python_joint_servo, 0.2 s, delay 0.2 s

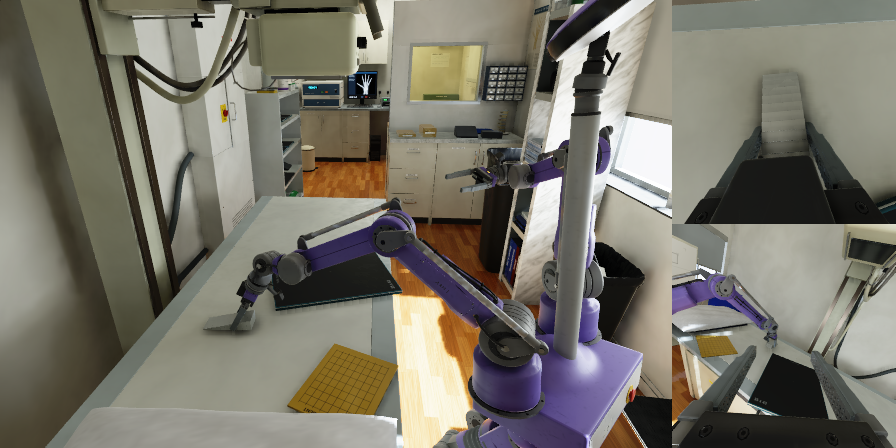R joints 39 0 109 89 109 67, 369 -206 389, 34 94 -7, 91 -31 25, 80. L joints 24 50 112 -11 56 30, 632 537 22, 33 37 -87, 75 -66 0, 60. Torso joints 285. Camera -346 917 775, 71 -58 -39, -63 -77 -1
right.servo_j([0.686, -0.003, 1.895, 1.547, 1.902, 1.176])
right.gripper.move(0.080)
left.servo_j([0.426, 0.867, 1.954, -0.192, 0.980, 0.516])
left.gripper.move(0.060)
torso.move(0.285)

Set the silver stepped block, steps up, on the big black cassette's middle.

right.servo_j([0.686, -0.002, 1.896, 1.547, 1.902, 1.176])
left.servo_j([0.429, 0.793, 1.859, -0.191, 0.978, 0.513])
left.gripper.move(0.050)
